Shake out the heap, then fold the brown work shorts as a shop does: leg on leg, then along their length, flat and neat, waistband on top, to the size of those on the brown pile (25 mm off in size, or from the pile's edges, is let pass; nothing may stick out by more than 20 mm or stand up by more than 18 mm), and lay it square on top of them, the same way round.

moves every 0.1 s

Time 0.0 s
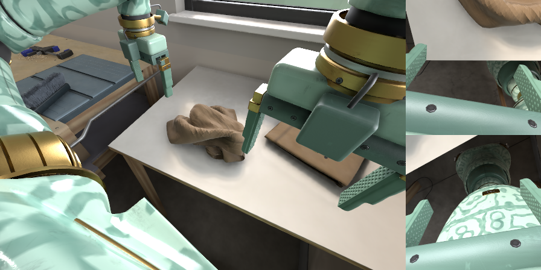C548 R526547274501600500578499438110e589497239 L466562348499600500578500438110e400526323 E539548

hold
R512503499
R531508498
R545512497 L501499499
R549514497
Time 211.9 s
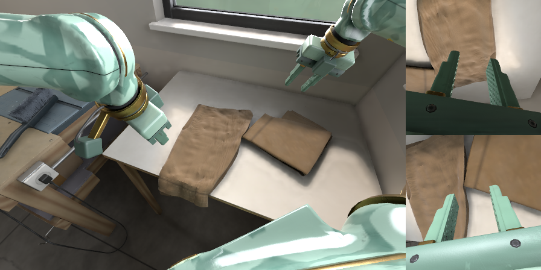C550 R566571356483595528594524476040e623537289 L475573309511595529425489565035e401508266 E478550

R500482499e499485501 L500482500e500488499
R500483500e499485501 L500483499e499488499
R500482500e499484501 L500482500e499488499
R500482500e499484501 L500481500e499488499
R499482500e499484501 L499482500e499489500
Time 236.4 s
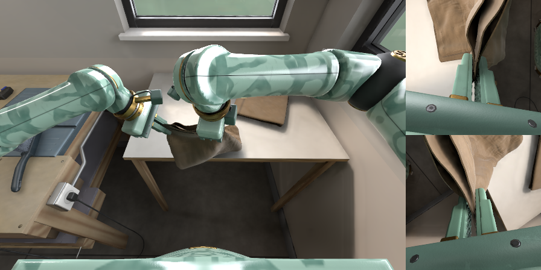C550 R509584320518592534520463591008e571538307 L475595331550584522480536409005e385562282 E500550

R499499499
L500500499
R500499499
hold
hold
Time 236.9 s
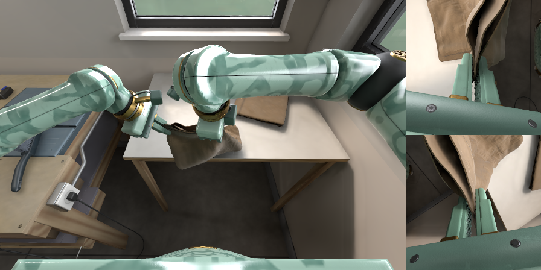C550 R509584320518592534520463591008e571538307 L475595331550584522480536409005e385562282 E500550

hold
hold
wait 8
R504488509500497501500 L502487504501497501500
R507478518500494502500e512502498 L504475509501494502500
R510473522501493503500e516500497 L506469511501492503500
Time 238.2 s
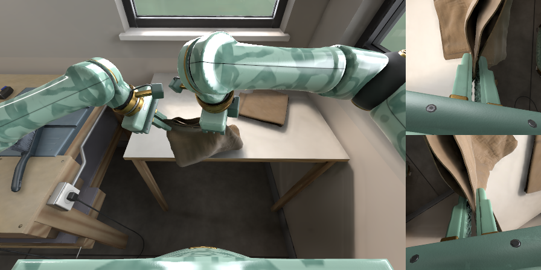C550 R510579324516593534517463591008e574538307 L476590333548584525483537409005e386559285 E500550

R511473522501492503500e517493496 L507469512501492503500
R510472522501492503500 L506468512501492503500
R508472522501492503500 L505468511502492503500
R508474522501492503500 L505470510502492503500
R509473522501493503500 L504469511501492503500
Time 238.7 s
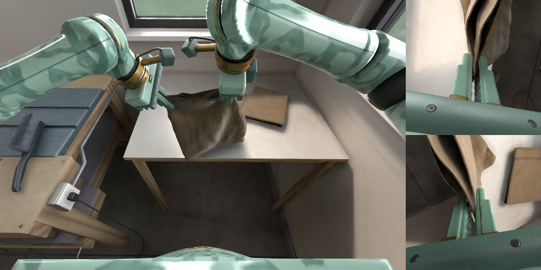C550 R514566336505593537506463593008e580537305 L479575339539586533494538408005e392548293 E500550

R507470518501495502500 L503467511501494502500
R504467513502496501500 L502465510501496501500
R502465511502497500500 L501465509502497501500
R502465511502498500500 L501465508502497501500
R502466512502498501500 L502465509502497501500
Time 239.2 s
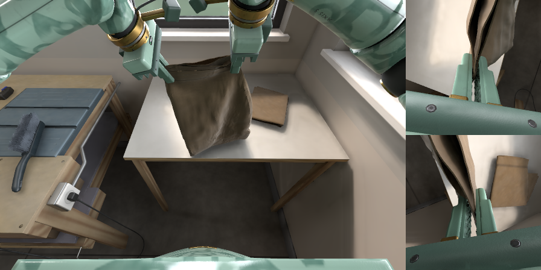C550 R517549344500592539500461592008e580529305 L480557344534586537500540408005e398535297 E500550

R503466512502498501500 L502465509
R503466512502498501500 L501465509502498500500
R502465511502498501500 L501464508502497500500
R502465511502498501500e494477496 L501464508502497501500
R503467510502498500500e496477494 L502467508502498501500
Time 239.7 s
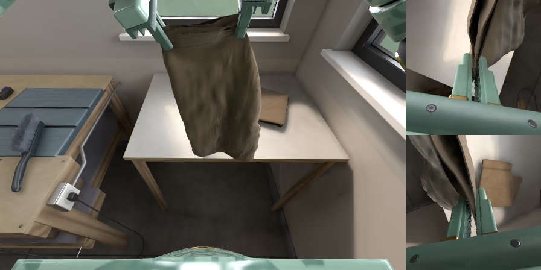C550 R518532350497591541497459591008e577519304 L481539349532586541503542409005e404523299 E500550

R503479506 L501479505
R501492502501499500500
L499499499500499500500
L499500499
hold
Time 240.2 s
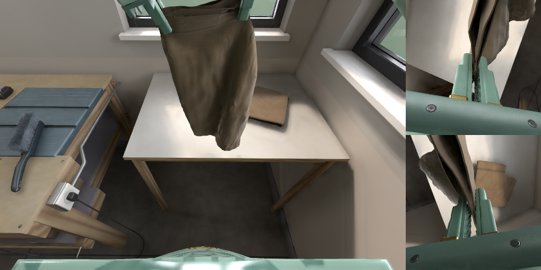C550 R518526352496591542496458591008e576515303 L481533351531586542504543410005e406519298 E500550

R501499499
hold
B501500499
B504500499
B508500499
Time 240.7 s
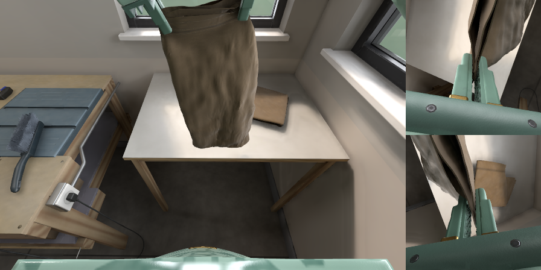C550 R518526352496591542496458591008e576515303 L481533351531586542504543410005e406519299 E500550

B512500500
B515500500
B518500499
B521500499
B523499499
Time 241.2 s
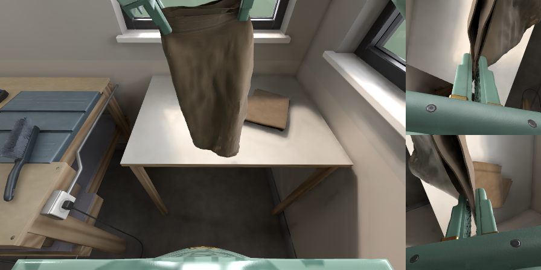C550 R518526352496591542496458591008e576515303 L481533351531586542504543410005e406519299 E500550

B524499499
B525499498
B526500498
B526500499
B525500499
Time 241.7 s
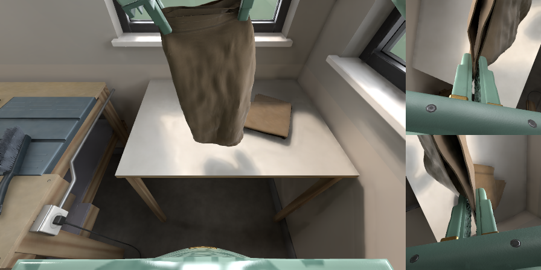C550 R518526352496591542496458591008e576515303 L481533351531586542504543410005e406519299 E500550

B523499499
B521499499
B519500499
B516500499
B513500499
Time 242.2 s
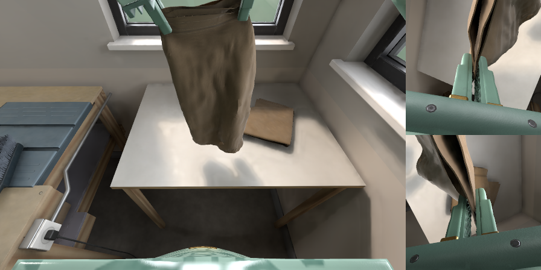C550 R518526352496591542496458591008e576515302 L481534351531586542504542410005e406519298 E500550

B509500500
B506500500
hold
hold
hold
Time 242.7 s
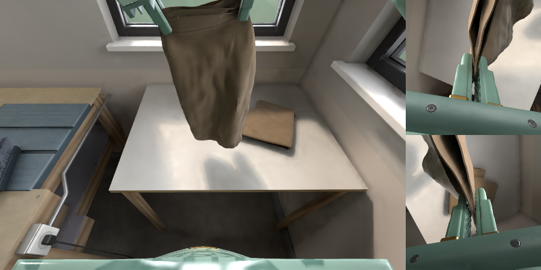C550 R518526352496591542496458591008e576515303 L481533351531586542504543410005e406519298 E500550

hold
E500497
E500485
R500499499 E500470
L500499499 E500464
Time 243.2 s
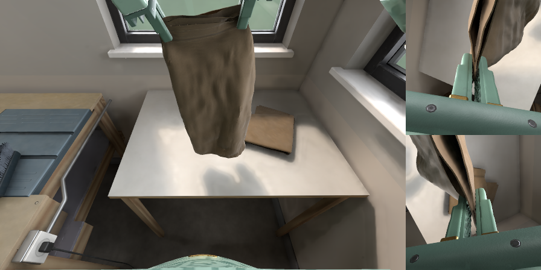C547 R518527352496591542496458591008e576516302 L481534350531586542504543410005e406520298 E500547

hold
hold
hold
hold
hold
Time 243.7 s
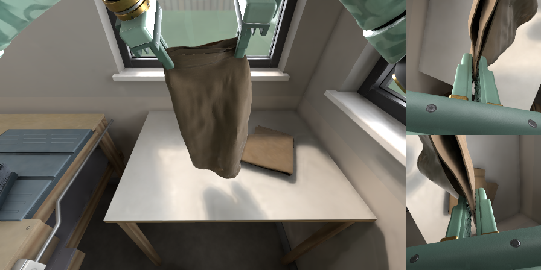C542 R518530351496591542496458591008e576518301 L481537349531586542504543410005e406522297 E500542

hold
hold
hold
hold
hold
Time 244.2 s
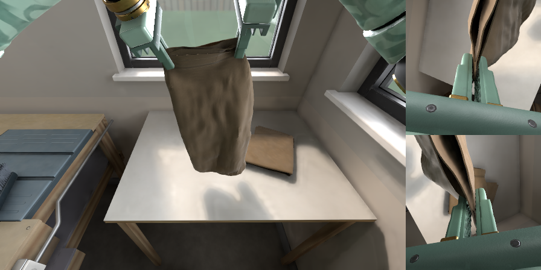C542 R518530351496591542496458591008e576518301 L481537349531586542504543410005e406522297 E500542

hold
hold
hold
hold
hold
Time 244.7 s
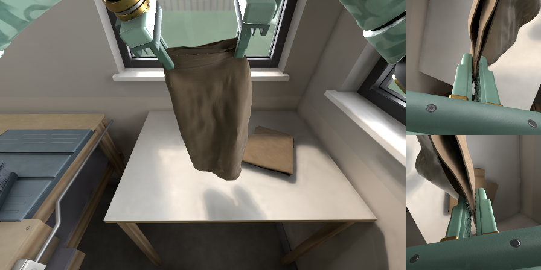C542 R518530351496591542496458591008e576518301 L481537349531586542504543410005e406522297 E500542

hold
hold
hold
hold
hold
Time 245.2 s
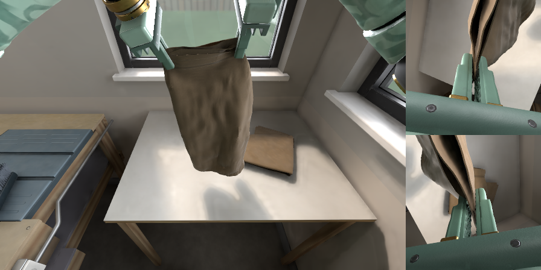C542 R518530351496591542496458591008e576518301 L481537349531586542504543410005e406522297 E500542

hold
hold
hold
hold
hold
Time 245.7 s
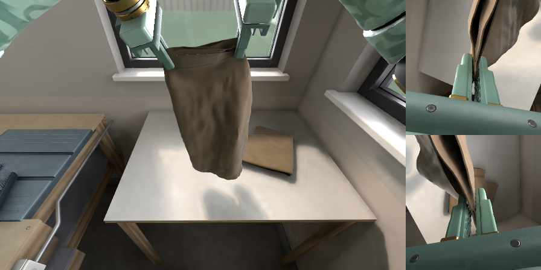C542 R518530351496591542496458591008e576518301 L481537349531586542504543410005e406522297 E500542

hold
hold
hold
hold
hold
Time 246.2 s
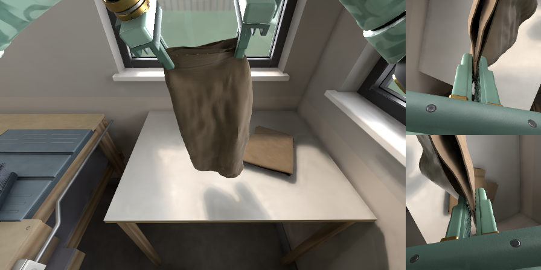C542 R518530351496591542496458591008e576518301 L481537349531586542504543410005e406522297 E500542

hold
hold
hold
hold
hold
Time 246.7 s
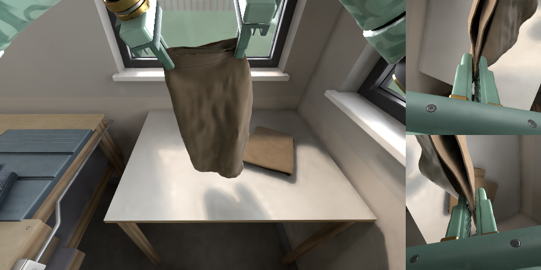C542 R518530351496591542496458591008e576518301 L481537349531586542504543410005e406522297 E500542

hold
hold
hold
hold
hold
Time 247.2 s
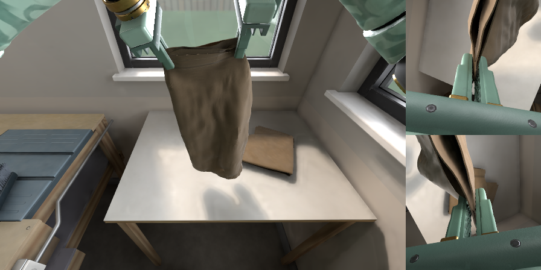C542 R518530351496591542496458591008e576518301 L481537349531586542504543410005e406522297 E500542

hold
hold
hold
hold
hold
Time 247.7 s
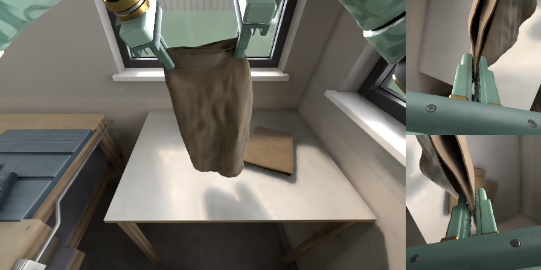C542 R518530351496591542496458591008e576518301 L481537349531586542504543410005e406522297 E500542

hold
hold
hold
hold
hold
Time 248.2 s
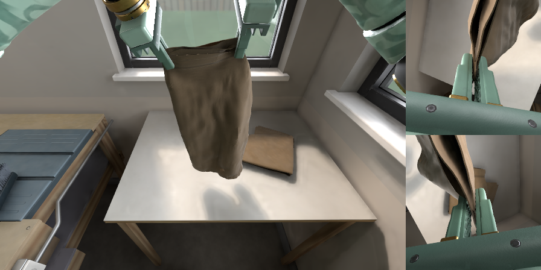C542 R518530351496591542496458591008e576518301 L481537349531586542504543410005e406522297 E500542

R496500506 L495500506
R492502513 L490501513
R489503518 L487502517
R488502518 L487502517500499500500
R489502517500499500500 L488502516
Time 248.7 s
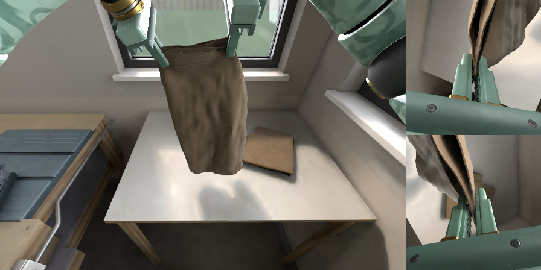C542 R513531358496591541495458591008e569520303 L476538356530586541505542409005e406524297 E500542

R490501516 L489501516
R490501517 L489501516
R490502517501500500500 L488501517500499500500
R489502517 L488502517
R490503515 L489502514
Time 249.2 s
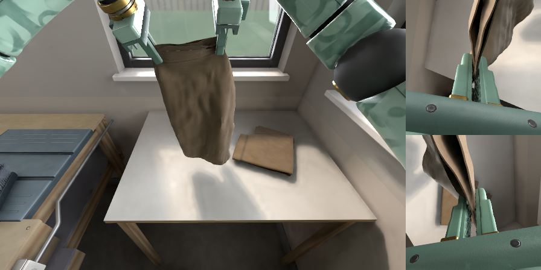C542 R507532367496591541495459591008e558521304 L471539365530586541505542409005e407526298 E500542

R493508506 L491507505500499501500
R496514496500500501500 L494513496
R498516491 L497517490
R499517490 L497517489499500501500
R498517490 L496517490
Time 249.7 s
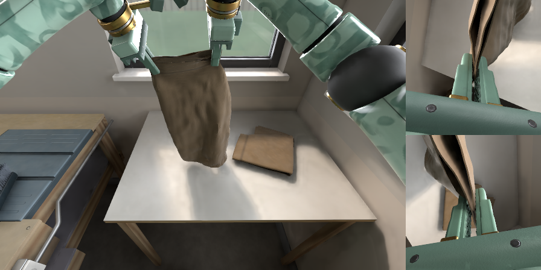C542 R505540365495591541495459591008e558526305 L468547363529586541505541409005e403530297 E500542

R497518489499500500500e509515502 L496517489
R497516485499500501500e509513503 L496516486499500501500
R498514482499501501500e511512501 L496514483498501501500
R498513480499501501500e513509500 L497512481498501501500
R497513479498501501500 L497512480498501501500
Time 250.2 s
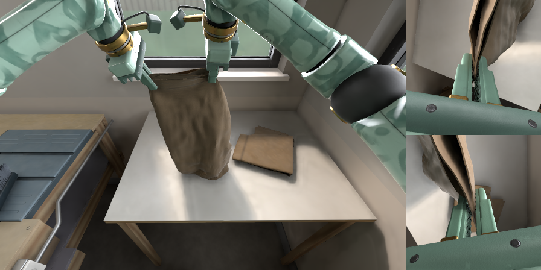C542 R503549357493591540497460592008e563533306 L466555356528588539503540408005e397535295 E500542

R497514479 L497513480498501501500
R497514480498501501500 L496513481
R498513480 L497513482498501501500
R497512480498501501500 L497512481
R497511478498501501500 L496511479498501501500
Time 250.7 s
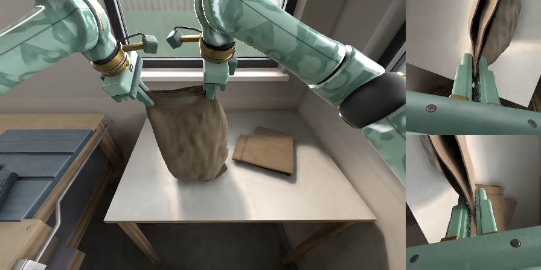C542 R501556347493592537499462593008e568535306 L465561346528589537501538407005e391537291 E500542

R496511476497501501500 L495510477498501501500
R495510474497501501500 L495509476497501501500
R495509474497501501500 L496509476497501501500
R496509474497501501500e502502500 L496509476497501501500
R496509475e502503500 L496509476497501501500
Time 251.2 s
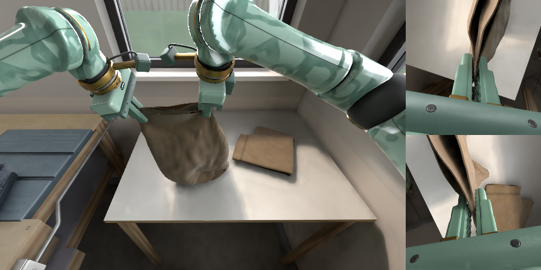C542 R499561334492594534502466594008e571535305 L462566334527591533499534406005e385538286 E500542

R495510475497501501500 L496509476497501502500
R495508477 L496508477497501501500
R498505485498501500500 L497505485498501501500
R499501494
R500500499
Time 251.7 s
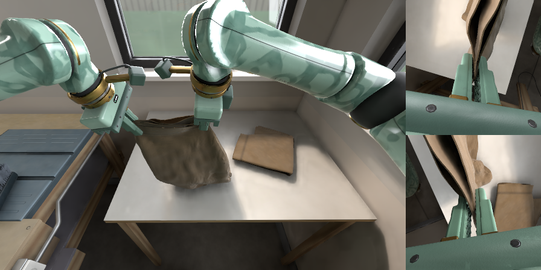C542 R498564327492595531503469595008e572535305 L461569327526592530497532405005e382539283 E500542

hold
hold
hold
R501499499
L501499499
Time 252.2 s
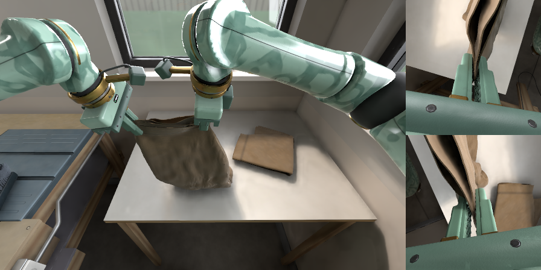C542 R498564327492595531503469595008e572535305 L461569327526592530497531405005e382539283 E500542

hold
R501498499
hold
hold
hold
L500499500499500500500
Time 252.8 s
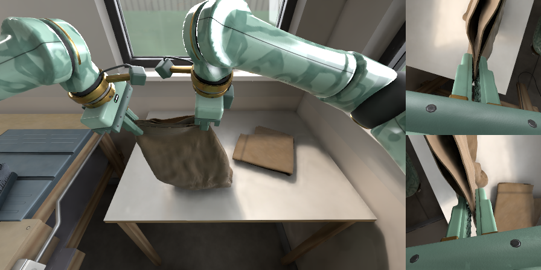C542 R498564327492595531503469595008e572535305 L461569327526592530497531405005e382538283 E500542

hold
hold
hold
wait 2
R499503490498500501500 L499503489498500500500
R498506480496500501500 L498506480496500501500
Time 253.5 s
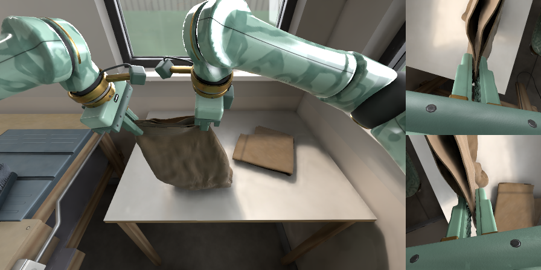C542 R498565326491595530503470595008e572535305 L461569326526592528497530405005e382538282 E500542

R497508475495500501500 L497507475495500501500
R497507474495500501500 L497506474494500501500
R497507475495500502500 L497507475494500501500
R497507476495500502500e501503500 L497507476494501501500
R497508476495500501500e498506501 L498507476495501501500
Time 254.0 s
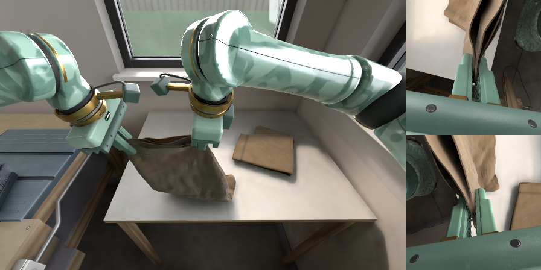C542 R497569313489597522504478598008e573535305 L459573313524595520496521402005e379538279 E500542

R497507477495500501500 L498506477495500501500
R498504485 L498504485496500501500
hold
hold
hold
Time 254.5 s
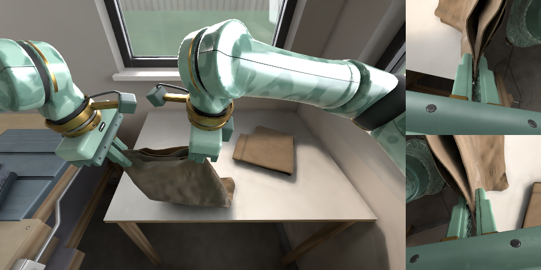C542 R496571307488598518504482598008e573536305 L459574307523596515496517401005e377537278 E500542

R500499499
hold
hold
hold
hold
